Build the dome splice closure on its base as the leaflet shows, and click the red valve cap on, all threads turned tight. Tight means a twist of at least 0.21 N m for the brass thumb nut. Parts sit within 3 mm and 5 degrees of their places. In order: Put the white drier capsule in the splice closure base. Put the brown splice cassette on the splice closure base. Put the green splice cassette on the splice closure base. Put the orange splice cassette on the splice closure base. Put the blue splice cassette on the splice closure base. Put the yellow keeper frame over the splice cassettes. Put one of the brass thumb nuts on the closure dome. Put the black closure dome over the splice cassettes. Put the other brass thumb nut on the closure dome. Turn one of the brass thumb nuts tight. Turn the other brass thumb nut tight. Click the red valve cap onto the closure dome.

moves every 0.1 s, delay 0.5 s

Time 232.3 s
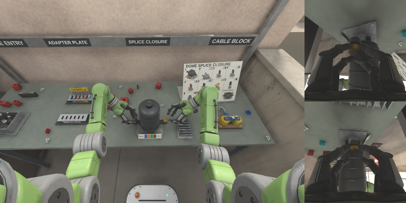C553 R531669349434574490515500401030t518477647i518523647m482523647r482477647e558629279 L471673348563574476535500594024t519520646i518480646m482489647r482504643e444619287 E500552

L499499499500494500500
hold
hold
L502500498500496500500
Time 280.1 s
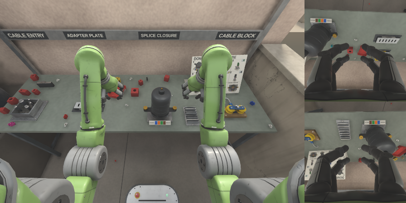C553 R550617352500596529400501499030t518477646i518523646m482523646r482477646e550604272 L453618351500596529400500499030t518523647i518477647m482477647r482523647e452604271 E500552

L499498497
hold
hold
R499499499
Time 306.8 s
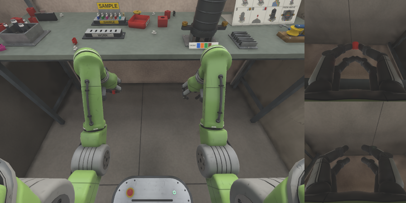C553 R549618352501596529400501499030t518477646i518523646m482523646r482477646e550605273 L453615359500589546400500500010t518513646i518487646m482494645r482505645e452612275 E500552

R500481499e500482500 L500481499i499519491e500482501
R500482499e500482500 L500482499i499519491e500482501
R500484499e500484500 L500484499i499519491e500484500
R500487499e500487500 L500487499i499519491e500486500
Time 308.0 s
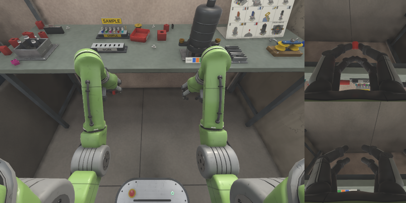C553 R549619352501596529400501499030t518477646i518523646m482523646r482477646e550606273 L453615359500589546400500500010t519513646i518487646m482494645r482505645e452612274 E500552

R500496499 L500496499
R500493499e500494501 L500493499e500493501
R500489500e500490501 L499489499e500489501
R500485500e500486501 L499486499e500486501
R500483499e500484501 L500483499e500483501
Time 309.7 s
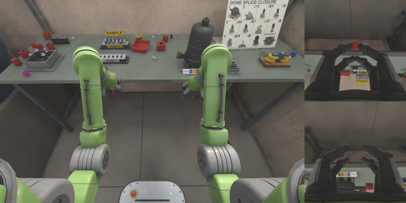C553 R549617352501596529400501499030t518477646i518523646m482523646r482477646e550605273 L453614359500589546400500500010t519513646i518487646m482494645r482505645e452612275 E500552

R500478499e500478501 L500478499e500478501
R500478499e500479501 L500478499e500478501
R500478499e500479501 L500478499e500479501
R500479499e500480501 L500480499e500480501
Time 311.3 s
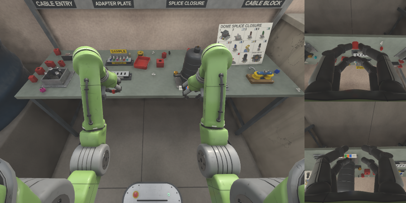C553 R549617352501596529400501499030t518477646i518523646m482523646r482477646e550605273 L453613359501589546400500500010t519513646i518487646m482494645r482505645e452612275 E500552

R500479499e500479501 L500479499e500479501
R500479499e500480501 L500479499e500480501
R500480499e500481501 L500480499e500481501
R500480499e500481501 L500480499e500481501
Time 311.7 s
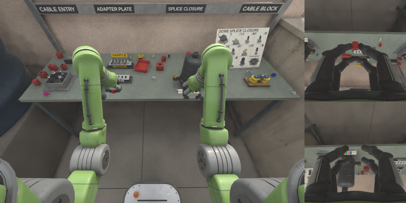C553 R549617352501596529400501499030t518477646i518523646m482523646r482477646e550605272 L453613359501589546400500500010t519513646i518487646m482494645r482505645e452611275 E500552

R500480499e500481501 L500480499e500480501
R500479499e500480501 L500480498e500480501
R500480499e500481501 L500480498e500481501
R500481498e500482501 L500481499e500481502
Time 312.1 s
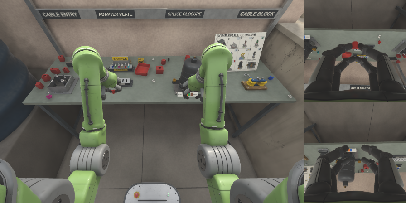C553 R549617352501596529400501499030t518477646i518523646m482523646r482477646e550605272 L453613359501589546400500500010t519513646i518487646m482494645r482505645e452611274 E500552

R500482498e500483501 L500482499e500482502
R500484499e500484501 L500484499e500483501
R500487499e500486500 L500487499e500485500
R500490499e500490500 L500490499e500489500
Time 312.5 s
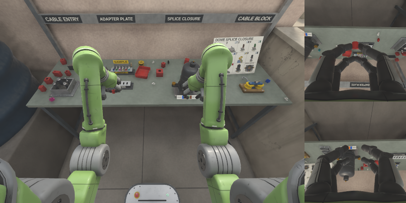C553 R549616352501596529400501499030t518477646i518523646m482523646r482477646e550605273 L453613359500589546400500500010t519513646i518487646m482494645r482505645e452611274 E500552

R500494499e500495501 L500494498e500494500
hold
Re500499501 Le500499501
hold
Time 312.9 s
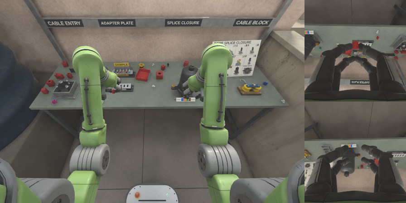C553 R549617352501596529400501499030t518477646i518523646m482523646r482477646e550605272 L453614359501589546400500500010t519513646i518487646m482494645r482505645e452611274 E500552

hold
L500499499
B501501498
B507503489
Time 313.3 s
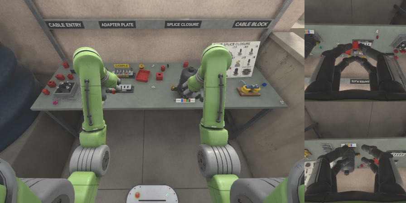C553 R549617352501596529400501499030t518477646i518523646m482523646r482477646e550604272 L453614359500589546400500500010t519513646i518487646m482494645r482505645e452610274 E500552

B516506475
B527510460
B535513447
B542515437
B547516430
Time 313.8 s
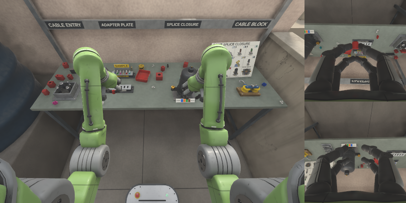C553 R549617352501596529400501499030t518477646i518523646m482523646r482477646e550604272 L453614359500589546400500500010t519513646i518487646m482494645r482505645e452610274 E500552

B549516427
B549516427
L503497497500500501500 B547515429
B543514435
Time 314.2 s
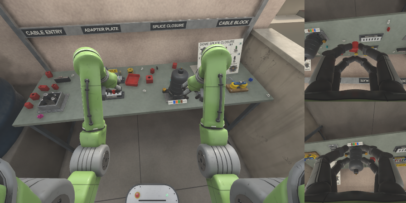C552 R549617352501596529400501499030t518477646i518523646m482523646r482477646e549604273 L453614360500589546400500500010t519513646i518487646m482494645r482505645e451611272 E500552

B536512445
B528510456
B519507470
B510504485
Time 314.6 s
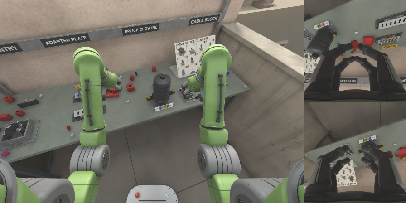C553 R550617352501596529400501499030t518477646i518523646m482523646r482477646e550604271 L453614359501589545400500500010t519513646i518487646m482494645r482505645e452610270 E500552

hold
hold
hold
hold
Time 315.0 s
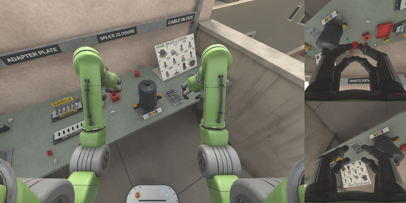C553 R549617351501596529400501499030t518477646i518523646m482523646r482477646e550604270 L453614358500589545400500500010t519513646i518487646m482494645r482505645e452610270 E500552

hold
hold
hold
hold
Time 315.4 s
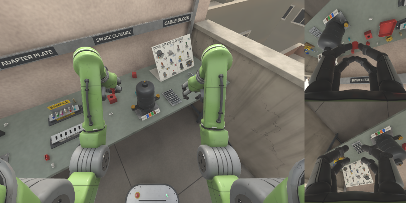C553 R549617351501596529400501499030t518477646i518523646m482523646r482477646e550604272 L453614359500589546400500500010t519513646i518487646m482494645r482505645e452610274 E500552

hold
L498511498498498499500
L496526500495495499500
L494541502492492498500
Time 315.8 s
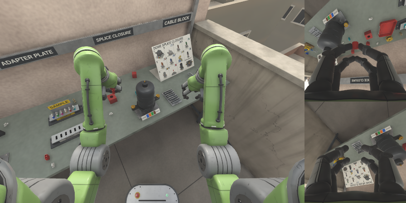C553 R549617352501596529400501499030t518477646i518523646m482523646r482477646e550604272 L453614359500589545400500500010t519513646i518487646m482494645r482505645e452610274 E500552

L493549503491490497500
L492553502490489497500
L492554501490489498500
L492554501490489498500
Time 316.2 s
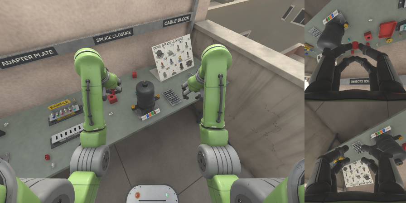C553 R549617352501596529400501499030t518477646i518523646m482523646r482477646e550604273 L452617359500590544400501498010t519513646i518487646m482494645r482505645e452611274 E500552

L492553501490489497500
L492554501490489497500
Re500499501 L491554502491489497500e497512512
L491553502491489498500
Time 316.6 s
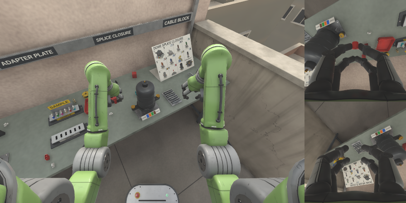C553 R549617352501596529400501499030t518477646i518523646m482523646r482477646e550604272 L449638360498595530401503483010t519513646i518487646m482494645r482505645e451616274 E500552

L492553501490489498500
L493550501491490498500
L494546501493492498500
L496535500497495499500
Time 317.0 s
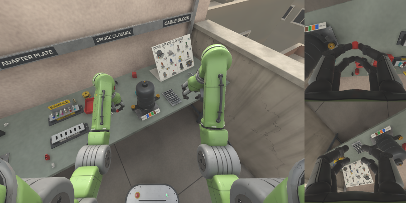C553 R549617352501596529400501499030t518477646i518523646m482523646r482477646e550604272 L446662361498599514406503467010t519513646i518487646m482494645r482505645e450620277 E500552

L499524500
L500515499
L500510499500500500500
L500505499
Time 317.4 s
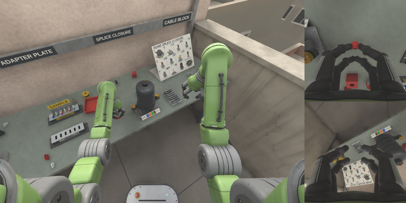C553 R549616352501596529400501499030t518477646i518523646m482523646r482477646e550603272 L443684361500600500412500453010t519513646i518487646m482494645r482505645e448622283 E500552

hold
hold
hold
hold
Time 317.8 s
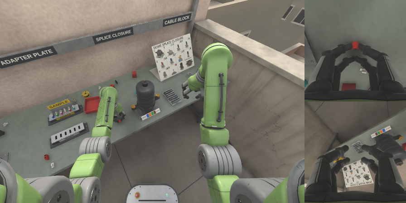C553 R549616351501596529400501499030t518477646i518523646m482523646r482477646e550603272 L442694362501600498413500450010t519513646i518487646m482494645r482505645e448624286 E500552

L501500498
L501501499
L500502499
L500502499
L500503499
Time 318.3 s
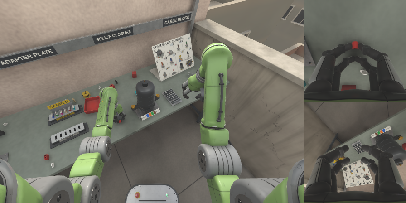C553 R549616351501596529400501499030t518477646i518523646m482523646r482477646e550603272 L442695362501600498413500450010t519513646i518487646m482494645r482505645e448624286 E500552

L500503499
L500503499
L500503498
L500503498
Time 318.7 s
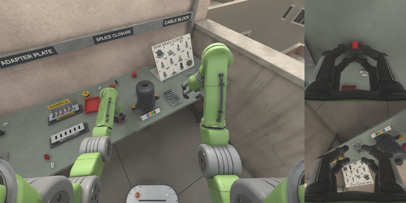C553 R549616352501596529400501499030t518477646i518523646m482523646r482477646e550603272 L442696362501600498413500450010t519513646i518487646m482494645r482505645e448624286 E500552

L500499499
hold
hold
hold
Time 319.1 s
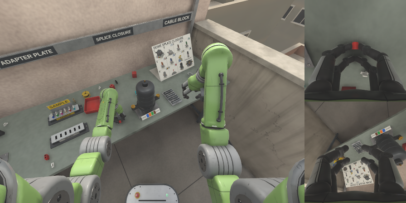C553 R549616352501596529400501499030t518477646i518523646m482523646r482477646e550603272 L442697362501600498413500450010t519512646i518487646m482494645r482505645e448625287 E500552

hold
hold
L500500498t499488495i500517493m500515493r500485492
Lt499490496i500513495m500511495r500489495
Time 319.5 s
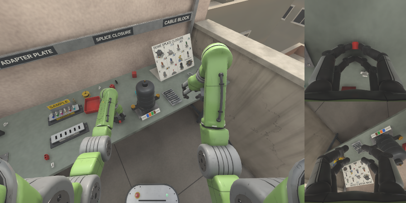C553 R549616352501596529400501499030t518477646i518523646m482523646r482477646e550603272 L442697362501600497413500450010t519512646i518487646m482494645r482505645e448624287 E500552

L500500499t500492497i500511496m500509496r500491496
L499500500t500494498i500509497m500507497r500493497
L499500501i500508497m500506497r500494497
Lt500495498i500507498m500505498r500495498
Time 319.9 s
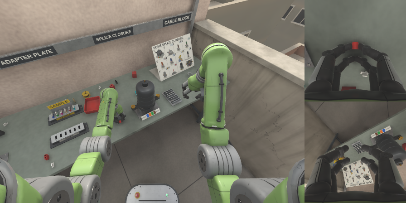C553 R549616352501596529400501499030t518477646i518523646m482523646r482477646e550603272 L442697362501600498413500450010t519512646i518487646m482494645r482505645e448624287 E500552

L499501501
L499501501t500495498i500506498m500504498r500496498
L499501501t500496499
Lm500504499r500496499
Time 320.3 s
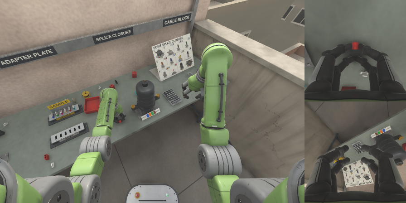C553 R549616352501596529400501499030t518477646i518523646m482523646r482477646e550603272 L442697362501600498413500450011t518513647i518486646m482494646r482505646e448624287 E500552

hold
Li500506498m500504499r500496499
Lt500497499i500504499m500503499r500497499
Lt500499500i500501500m500501500r500499500
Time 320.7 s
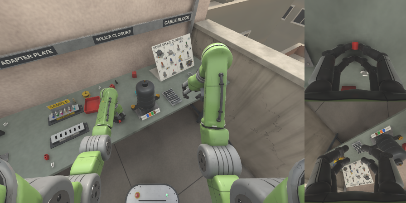C553 R549616352501596529400501499030t518477646i518523646m482523646r482477646e550603272 L441697363501600498413500450011t518513646i518486646m482493645r482506646e447624288 E500552

L500500499t500501500i500499500m500499500r500501500
Li500499500m500498500r500502500
Lt500502500i500498500m500498500r500502500
Lt500503500i500498500m500497500r500503500
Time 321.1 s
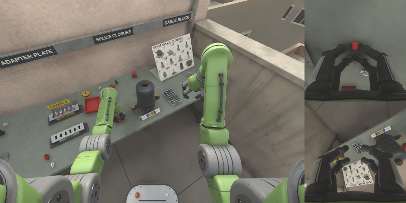C553 R549616352501596529400501499030t518477646i518523646m482523646r482477646e550603272 L441697363501600498413500450011t519513647i518486646m482493646r482506646e447624288 E500552

L500500498t500507500i500494500m500491500r500509500
Lt500513499i500487499m500482500r500519500
L500500499501500500500t500513499i500486499m500481500r500520500
L500499499504500501500i500489500m500483501r500518501
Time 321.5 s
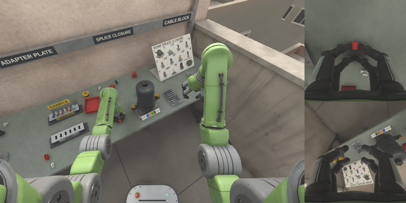C553 R549616352501596529400501499030t518477646i518523646m482523646r482477646e550603272 L441697363501600498413500450014t519514647i518484647m482492646r482507646e447624288 E500552

L501498498507500504500t500499500i500499500m500488500r500513500
L502497496511500507500t500496501i500504501m500499501
L503496494515500509500i500506501m500505501r500498501
L503496493517500509500i500505501m500507501r500493501
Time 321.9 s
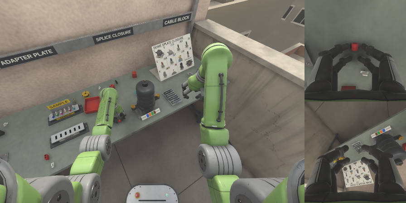C553 R549616352501596529400501499030t518477646i518523646m482523646r482477646e550603272 L441697363501600498413500450031t519524646i518477646m482482645r482518646e447624288 E500552

L502496494517500510500t500499500i500504500m500505500r500492501
L502496495517500510500
L503497495517500510500i500501500r500497500
L503497494517500510500i500499500
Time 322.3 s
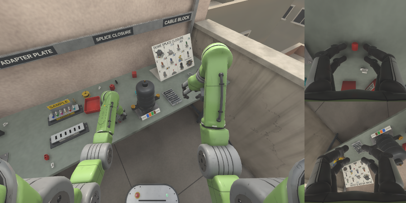C553 R549616351501596529400501499030t518477646i518523646m482523646r482477646e550603272 L441696362494599510413500450037t519525647i518473646m482470646r482533646e449628281 E500552

L503497494518500510500i500499500
L502498495518500510500
L502499495517500510500
L502499496517500510500
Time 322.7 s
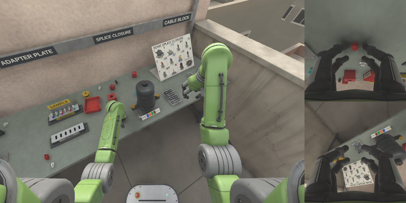C553 R549616352501596529400501499030t518477646i518523646m482523646r482477646e550603272 L442694361481592534413500450031t519524647i518477647m482476647r482525647e452635265 E500552

L502500496517500509500
L502500496515501508500
L501499497511501506500
L501500498506500503500
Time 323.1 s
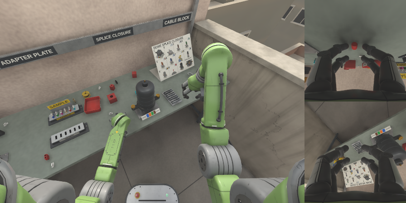C553 R549616352501596529400501499030t518477646i518523646m482523646r482477646e550603272 L443693360468577555414500450032t519524647i518476647m482476647r482524647e453639250 E500552

L500500498
hold
hold
L498501503t500497500i500503500m500503500r500497500e501492505
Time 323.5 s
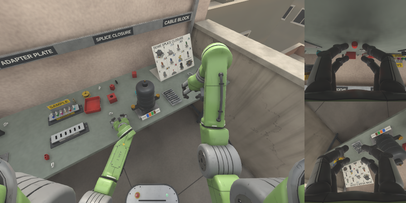C553 R549616352501596529400501499030t518477646i518523646m482523646r482477646e550603272 L443692359460559570413500450032t519524647i518476647m482476647r482524647e452642241 E500552

L497502506t500495500i500505500m500505500r500495500e502493508
L498502504t500495500i500505500m500505500r500495500
L500503500t500495500i500505500m500505500r500495500
Lt500495500i500505500m500505500r500495500
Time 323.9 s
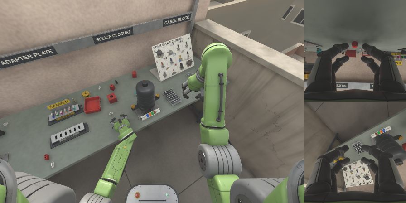C553 R549616352501596529400501499030t518477646i518523646m482523646r482477646e550603272 L443692359459556572413501450032t519524647i518476647m482476647r482524647e451642240 E500552

L500500499t500495500i500505500m500505500r500495500
Lt500495500i500506500m500505500r500495500
Lt500495500i500506500m500505500r500495500
Lt500499500i500501500m500505500r500495500
